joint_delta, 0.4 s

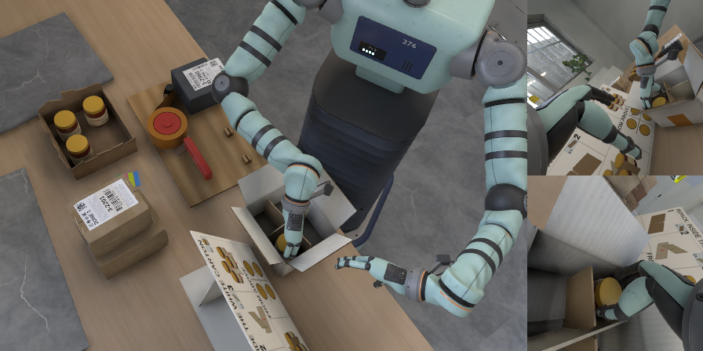R joints 60 27 -58 92 52 -87 70, 544 -20 82, 5 -12 -99, 91 41 0, 45, tips 13 10 105, 18 69 105, 3 67 105. L joints 60 40 -22 65 135 -94 -36, 594 151 237, 4 -42 -91, -10 90 -42, 81, tips 13 10 103, 18 -89 104, 3 -89 105. Torso joints 238. Base. Camera 1031 52 1282, -46 -15 -88, -45 89 8

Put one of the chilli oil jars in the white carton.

R500499500498500502499506t500496500i500504500m500503500 L500500500499500500500500t500500500i500500500 B500500500
